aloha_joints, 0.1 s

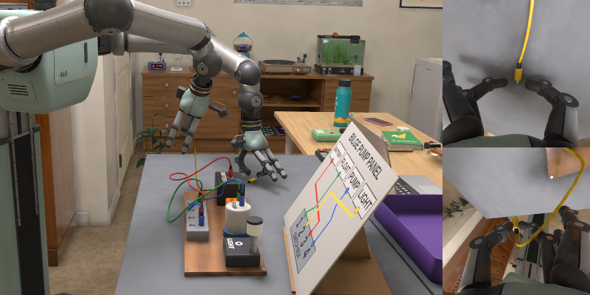R joints 109 13 -109 92 -57 42 -96, 458 56 177, -36 30 -88, -1 -95 -32, 6, tips 0 -13 144, 23 78 145, 0 10 146, -23 78 145. L joints 90 29 -106 77 -68 1 110, 634 184 22, 10 -6 -99, -87 47 -12, 27, tips 0 23 129, 23 -102 129, 0 -21 130, -23 -101 130. Torso joints 697. Base. Camera 953 -1317 551, -26 92 -28, 96 28 3
[1.574, 0.510, -1.845, 1.340, -1.187, 0.025, 1.918, 0.21, 0.000, 0.023, 0.129, 0.023, -0.102, 0.129, 0.000, -0.021, 0.130, -0.023, -0.101, 0.130, 1.908, 0.231, -1.909, 1.599, -1.002, 0.732, -1.682, 0.04, 0.000, -0.013, 0.144, 0.023, 0.078, 0.145, 0.000, 0.010, 0.146, -0.023, 0.078, 0.145, 0.697, 0.000, 0.000, 0.000]

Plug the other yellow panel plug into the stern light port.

[1.564, 0.515, -1.845, 1.345, -1.173, 0.012, 1.917, 0.21, 0.000, 0.023, 0.128, 0.023, -0.102, 0.130, 0.000, -0.021, 0.130, -0.023, -0.103, 0.129, 1.908, 0.231, -1.909, 1.599, -1.002, 0.732, -1.681, 0.00, 0.000, 0.016, 0.126, 0.023, 0.078, 0.145, 0.000, -0.032, 0.114, -0.023, 0.078, 0.145, 0.697, 0.000, 0.000, 0.000]
